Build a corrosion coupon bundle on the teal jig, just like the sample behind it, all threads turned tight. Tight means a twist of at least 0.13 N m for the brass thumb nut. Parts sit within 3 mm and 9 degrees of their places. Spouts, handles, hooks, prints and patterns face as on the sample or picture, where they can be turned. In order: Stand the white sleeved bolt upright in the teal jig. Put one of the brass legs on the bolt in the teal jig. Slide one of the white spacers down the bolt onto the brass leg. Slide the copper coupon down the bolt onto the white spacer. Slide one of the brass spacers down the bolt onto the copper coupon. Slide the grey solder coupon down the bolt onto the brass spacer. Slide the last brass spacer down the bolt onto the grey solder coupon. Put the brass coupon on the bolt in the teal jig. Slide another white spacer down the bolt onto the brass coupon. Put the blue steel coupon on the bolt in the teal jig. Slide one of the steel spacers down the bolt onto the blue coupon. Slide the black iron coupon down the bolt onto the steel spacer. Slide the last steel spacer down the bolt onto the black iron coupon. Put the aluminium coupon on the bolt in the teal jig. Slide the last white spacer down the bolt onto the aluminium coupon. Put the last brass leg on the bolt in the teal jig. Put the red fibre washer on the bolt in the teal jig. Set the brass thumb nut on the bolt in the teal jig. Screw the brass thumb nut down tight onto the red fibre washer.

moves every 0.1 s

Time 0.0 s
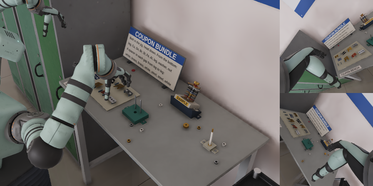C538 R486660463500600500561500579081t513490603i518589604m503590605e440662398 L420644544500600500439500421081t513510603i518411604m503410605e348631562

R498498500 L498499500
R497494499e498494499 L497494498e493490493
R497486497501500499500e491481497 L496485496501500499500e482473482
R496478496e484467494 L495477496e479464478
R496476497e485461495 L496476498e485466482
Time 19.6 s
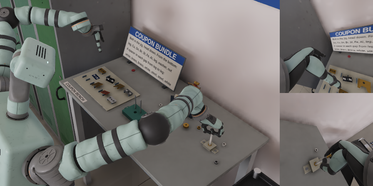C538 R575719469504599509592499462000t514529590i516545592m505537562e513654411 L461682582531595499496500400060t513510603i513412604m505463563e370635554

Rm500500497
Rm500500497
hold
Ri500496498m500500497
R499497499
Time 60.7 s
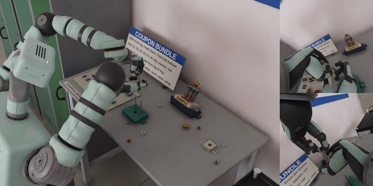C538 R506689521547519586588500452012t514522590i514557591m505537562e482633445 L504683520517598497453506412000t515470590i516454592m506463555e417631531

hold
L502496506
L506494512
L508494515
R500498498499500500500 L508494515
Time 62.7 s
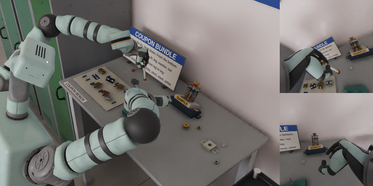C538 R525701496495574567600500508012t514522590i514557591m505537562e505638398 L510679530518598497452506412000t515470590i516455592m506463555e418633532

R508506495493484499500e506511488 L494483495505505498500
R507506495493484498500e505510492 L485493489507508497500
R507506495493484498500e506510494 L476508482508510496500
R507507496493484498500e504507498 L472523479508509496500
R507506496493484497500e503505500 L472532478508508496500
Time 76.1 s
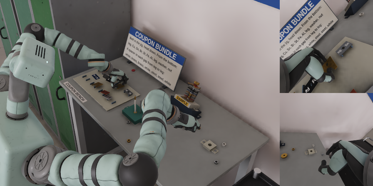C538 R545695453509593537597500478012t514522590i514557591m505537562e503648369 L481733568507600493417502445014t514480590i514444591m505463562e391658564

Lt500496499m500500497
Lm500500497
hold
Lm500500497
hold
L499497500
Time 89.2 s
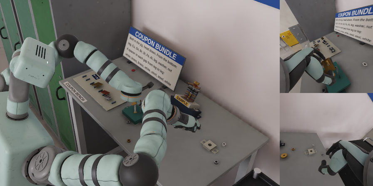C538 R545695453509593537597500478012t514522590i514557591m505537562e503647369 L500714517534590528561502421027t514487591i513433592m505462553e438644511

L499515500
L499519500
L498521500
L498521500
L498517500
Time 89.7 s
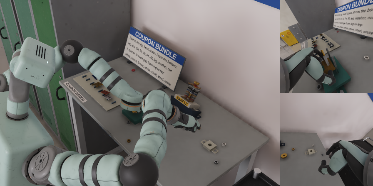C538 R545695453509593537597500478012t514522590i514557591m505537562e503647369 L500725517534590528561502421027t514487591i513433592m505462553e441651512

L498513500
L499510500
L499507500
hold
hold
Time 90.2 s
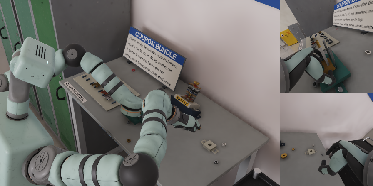C538 R545695453509593537597500478012t514522590i514557591m505537562e503647369 L500730517534590528561502420027t514487591i513433592m505462553e442654512

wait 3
L498499501
hold
hold
Lt499496499i501506498
hold
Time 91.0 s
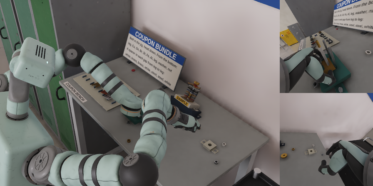C538 R545695453509593537597500478012t514522590i514557591m505537562e503647369 L500730517534590528561501420027t514487591i513433592m505462553e442654513

Lt499497500i501505499
Lt500499500i500502500
Lt500501500i500499500
Lt499501500i500498500
Lt498502500i499497500
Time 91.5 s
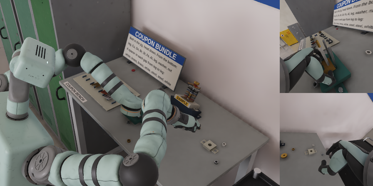C538 R545695453509593537597500478012t514522590i514557591m505537562e503647369 L500730517534590528561501421028t514488591i513433591m505462553e442654513

Lt500503501i499496502
Lt501505503i500496503
Lt501505503i500497503
Lt501505503
hold
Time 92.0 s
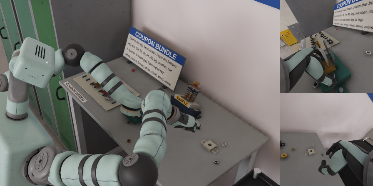C538 R545695453509593537597500478012t514522590i514557591m505537562e503647369 L500730517535590528561501421034t515492593i513429594m505462553e442654513

Li500498501
L499500501
hold
L499499500
L499498500
Lt499502500
hold
Lt498501499
Lt499500499i500501499
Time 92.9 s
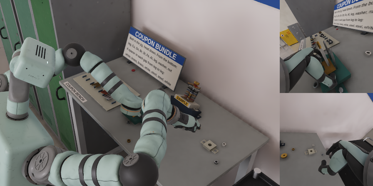C538 R545695453509593537597500478012t514522590i514557591m505537562e503647369 L500730517534590528561501421038t514494594i513427595m505462553e442654513

L499498500t499499499
L497493499
L495487498t499499500m500501504
L491478495500502500500m500501506
R497499501 L487470495500505500500m500501506
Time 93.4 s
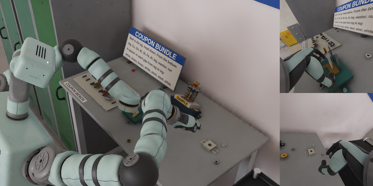C538 R545695453509593537597500478012t514522590i514557591m505537562e503647369 L497723515535590527559501419035t513493593i513428594m505463557e440649513

R491503505500502500500 L480467508500509501500m500500505
R484509511500505500500 L473470524499512501500m500500504
R476516519500509500500 L469477537499512501500
R469521525501511500500 L469482543499512502500
R466523527501512500500 L470485544499512502500
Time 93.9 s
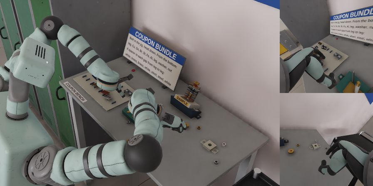C538 R534703462514592536593500464012t514522590i514557591m505537562e506644381 L483710531539591517539501408035t513493593i513428594m505464562e422634528

R465524526501512499500 L470485543499511502500
R465524526501512499500 L469485542499511502500e451499539
R465524526501513500500e501499562 L469485542500512501500e447506539
R465524526501513500500e498503562 L469486543500512501500e444512537
R466523526501512500500 L470485543500511501500e443517533
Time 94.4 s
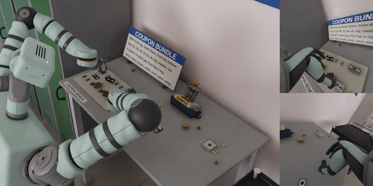C538 R516717477524591533582499442012t514522590i514557591m505537562e507642412 L467702555539592507517500401035t513493593i513428594m505464562e392633549

R470521523501510500500 L470485543500511501500e443523528
R475518518501509500500 L471485542500511502500e445525521
R482512513501507500500 L474486537500510502500e453525514
R489507508501504500500 L478488531500509501500e462522509
R494503503 L483490523501506501500
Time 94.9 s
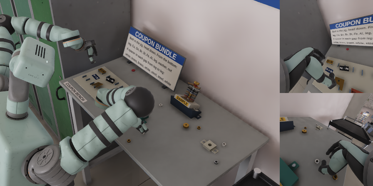C538 R505725485529591531573500432012t514522590i514557591m505537562e504647433 L453696575538593499498499400035t513493593i513428594m505464562e363646559

L489492514501504500500
L495496506500502500500
hold
hold
hold
hold
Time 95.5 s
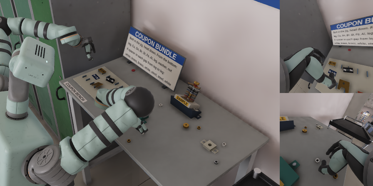C538 R505726485528591531574500432012t514522590i514557591m505537562e503648433 L451695578537593498495499400035t513493593i513428594m505464562e358648560

hold
R500499498 L500497497
R501499498 L501497496
R501498498
hold
hold
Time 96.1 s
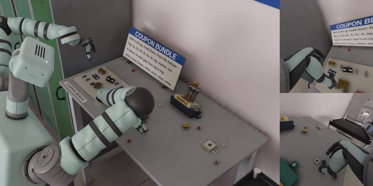C538 R506725485528591531574500432012t514522590i514557591m505537562e503648433 L451695577537593498495500400035t513493593i513428594m505464562e358648560

R504508503
R508516507
R507519507
R504517504
R502512501
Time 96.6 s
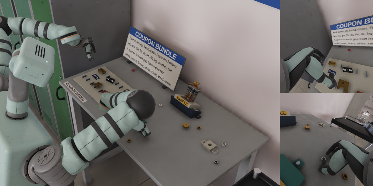C538 R509734488528591531574500432012t514522590i514557591m505537562e505654437 L451695578537593498495499400035t513493593i513428594m505464562e358648560

R500508499
hold
R500500499
hold
Rt500500501
Rt500502501i500498501
Rt500504501i500496501
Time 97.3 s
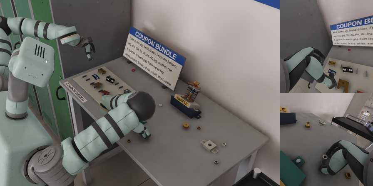C538 R508736488528591531574500432012t514522590i514556591m505537562e505655437 L451695577538593498495500400035t513493593i513428594m505464562e359648560

Ri500495500
Rt500504500i501495500
Ri501495500
Ri501495500
Rt499500500i500497500
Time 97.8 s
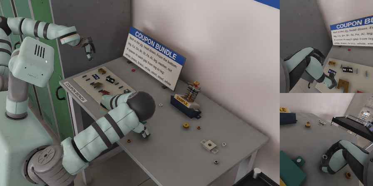C538 R508736489528591531574500432005t515526590i515550592m505537562e505655437 L451695578538593498495500400035t513493593i513428594m505464562e359648560

Rt500500499i500499499
Rt500502498i500498498m500500497
hold
Rt500504499i500496499
Rt500503500m500500497
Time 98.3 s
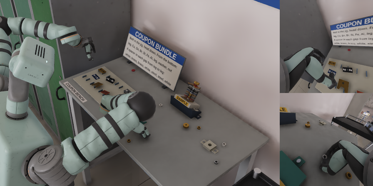C538 R509736489528591531574500432004t515527589i515549591m506537559e505655438 L451695578537593498495500400035t513493593i513428594m505464562e358648560

hold
Rm500500497
R500495499t500504499m500500497
R500490499500501500500
R500483499m500501498
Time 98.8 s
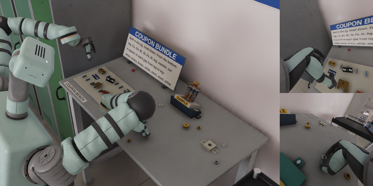C538 R509734489529591531573500432003t515527590i515548592m506537555e505654437 L451695578537593498495499400035t513493593i513428594m505464562e358648560

R498475500500502500500t500502499m500501500
R494467510500504500500m500500501
R489462523500506500500m500500502
R484464533500507500500i500498499
R482468539501507499500
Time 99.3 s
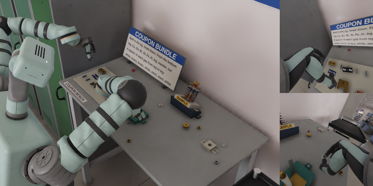C538 R505717498531591528567500426004t515526590i515548592m506537556e496645442 L451695577537593498495500400035t513493593i513428594m505464562e358648560

R483472538501506499500
R485476533500505500500t501503499i501497499
R488482523500503500500t501504499
R492487515501502500500i501496499
R496493507i500496498m500500499
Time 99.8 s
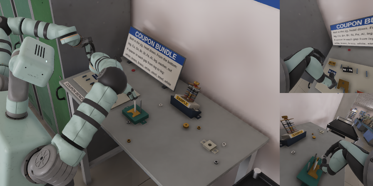C538 R497706514534591525560500420004t515527590i516548592m506537556e482643454 L451695578538593498495500400035t513493593i513428594m505464562e359648560

Rt500503499i500497498
hold
Rm500500501
R501499498500500499500
R505501500499500497500
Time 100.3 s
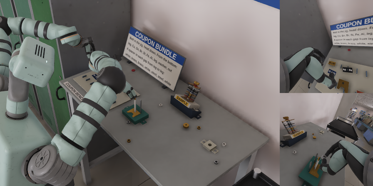C538 R497706515534591525560499420004t515527590i515548592m506537556e482643455 L451695577538593498495500400035t513493593i513428594m505464562e359648560

R509503503498500496500
R507504503498500497500
R503505500
R501505499
R500506498
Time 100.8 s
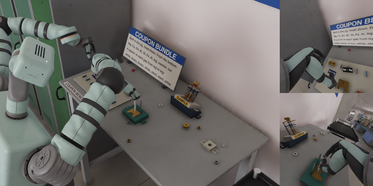C538 R500709516538590523560495420004t515527590i515548592m506537556e481646457 L451695578538593498495500400035t513493593i513428594m505464562e359648560

R500507498
R500508499
R499508499
R499510498
R500514498
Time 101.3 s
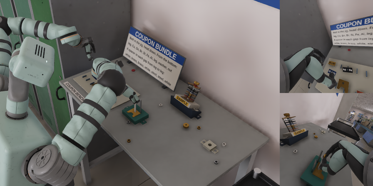C538 R500715516538590523560495420004t515527590i515548592m506537556e482649458 L451695578538593498495500400035t513493593i513428594m505464562e359648560

R500518498e508518504
R500521499e506519505
R500522499e504519506
R500519498e503516505
R500516498
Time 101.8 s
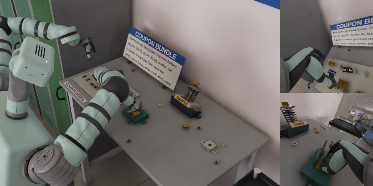C538 R500726516538590523560495420004t515527590i515548592m506537556e484657461 L451695578538593498495500400035t513493593i513428594m505464562e358648560

R500511499
R500507499
hold
hold
hold
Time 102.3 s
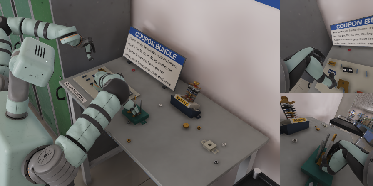C538 R500730516538590523560495420004t515527590i515548592m506537556e485660461 L451695578538593498495500400035t513493593i513428594m505464562e359648560

hold
Rt500501500i500499500
Rt500500501i500499500
Rt500499500i500501500
Rt500498500i500502500
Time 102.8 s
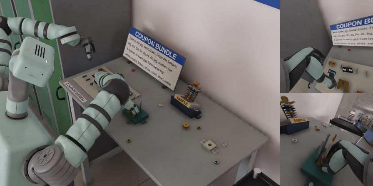C538 R500730516538590523560495420005t515526591i515549592m506537556e485660461 L451695577538593498495500400035t513493593i513428594m505464562e359648560

R500499498t500497499i500503499
Rt500497500i500503500
Rt499495501i499504500
Rt499496500
hold
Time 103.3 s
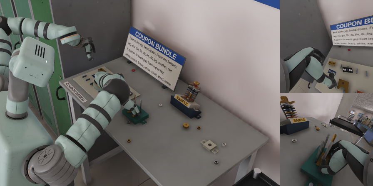C538 R500730516538590523560495420012t514521591i515554592m506537556e485660461 L451695577538593498495500400035t513493593i513428594m505464562e359648560

Rt500498500
hold
hold
hold
hold
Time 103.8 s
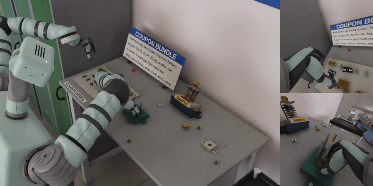C538 R500730516538590523560495420013t515520590i515554592m506537556e485660461 L451695578538593498495500400035t513493593i513428594m505464562e359648560

hold
hold
R498494497 L501505495500506500500t500494497i500506497
R495487496 L504511491500511499500i500510497
R492477494500498500500t500502500i500501500m500500502 L505515488500514499500i500504498
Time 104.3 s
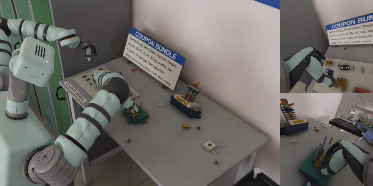C538 R499727515538590523561495421014t515520591i515554592m506537557e484658461 L452699575538592494484500401027t513488591i513435592m505464562e358649560

R493470489500496501500t500503500m500499504 L505518486500516499500t500496499i500503499
R503467478500492501500i500501500m500499504 L506518486499517499500i500502499
R515469468500488501500m500500504 L506518486499517499500t501490498i502511497m500500498
R525476461500487502500 L507518486499517499500t500497500i500503500m500500501
R531481459499488502500 L507519486499517499500t501494499i501507499m500500499
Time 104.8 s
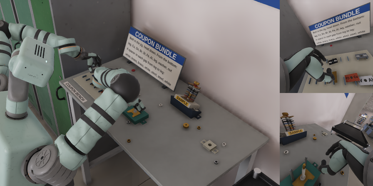C538 R505712501530590530575497434011t515523591i514555592m506537562e493642443 L456710568535592481454499411016t513481590i514441590m505464562e356654562

R534484459499489501500 L507519487499517499500t500502501i499496502m500500501
R534484460499488501500 L506518488499517499500
R533485459499488501500 L506518488499517499500
R533484459499489501500e516501439 L506517487499516499500e511501503
R533484460499489501500 L505514489500513499500
